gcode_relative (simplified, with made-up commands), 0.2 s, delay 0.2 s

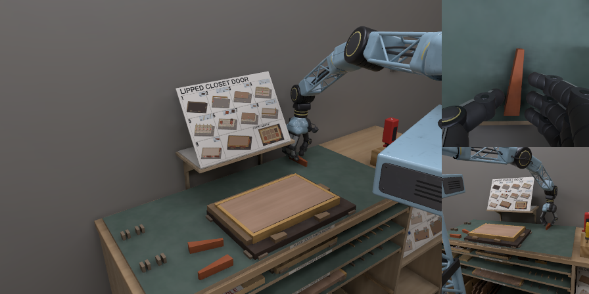R 786 -508 908, 2 7 -100, 25 96 7, 32, tips 0 -29 176, 30 26 178, 0 27 178, -30 26 178. Base. Camera -25 807 1610, 64 -65 -40, -72 -69 -5

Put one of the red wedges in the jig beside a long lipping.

G91 G1 X0.0 Y0.0 Z0.0 A0.0 B0.0 C0.0 S32.2
